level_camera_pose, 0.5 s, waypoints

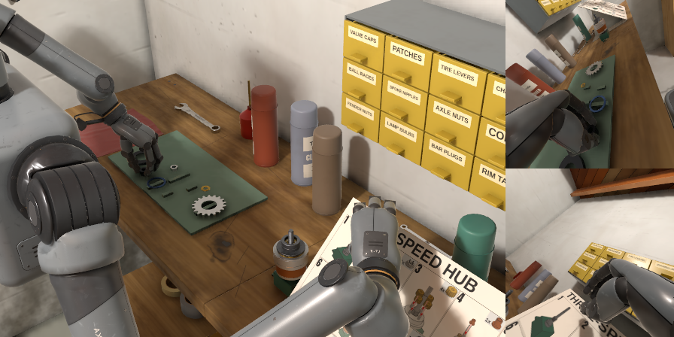R 150 649 815, 16 56 81, 8 -83 55, 12, tips 17 32 124, 25 61 124, 6 61 124, -14 61 121. L -311 853 1335, 1 100 0, -95 1 30, 13, tips 17 -32 124, 25 -62 125, 6 -60 125, -13 -40 59. Base. Camera 1780, -3 54 84, 100 5 0
R537662454516556581508417555012t500500500i500500500m500500500r500500500 L422713584501600500405501530013t500500500i500500500m500500500r500500500 B500500500

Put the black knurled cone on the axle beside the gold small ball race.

Rm500499500 L423701582501600500405501530000t501491497i500506499m500504499r500499499
